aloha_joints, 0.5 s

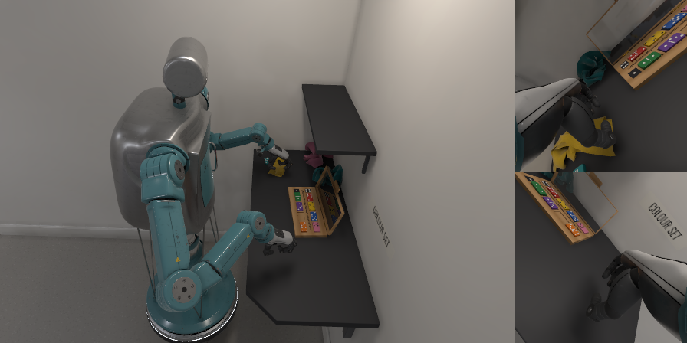R joints 25 57 -44 132 26 -69 47, 402 -216 73, 0 0 -100, 97 25 0, 23, tips 16 21 106, 16 73 108, 6 44 74. L joints 1 23 -3 127 11 -82 22, 420 283 52, 0 0 -100, -99 -11 0, 20, tips 17 -22 107, 17 -71 108, 7 -43 74. Torso joints 309. Base. Camera 322 -902 961, 0 79 -61, 100 2 3
[0.014, 0.397, -0.059, 2.213, 0.185, -1.431, 0.376, 0.21, 0.017, -0.022, 0.107, 0.017, -0.071, 0.108, 0.007, -0.043, 0.074, 0.429, 0.992, -0.775, 2.303, 0.446, -1.202, 0.820, 0.24, 0.016, 0.021, 0.106, 0.016, 0.073, 0.108, 0.006, 0.044, 0.074, 0.309, 0.000, 0.000, 0.000]

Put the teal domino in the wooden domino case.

[-0.165, 0.511, 0.163, 2.237, 0.378, -1.318, 0.309, 0.20, 0.017, -0.022, 0.107, 0.017, -0.070, 0.108, 0.007, -0.043, 0.074, 0.428, 0.992, -0.775, 2.302, 0.446, -1.201, 0.820, 0.24, 0.016, 0.021, 0.106, 0.016, 0.073, 0.108, 0.006, 0.044, 0.074, 0.309, 0.000, 0.000, 0.000]
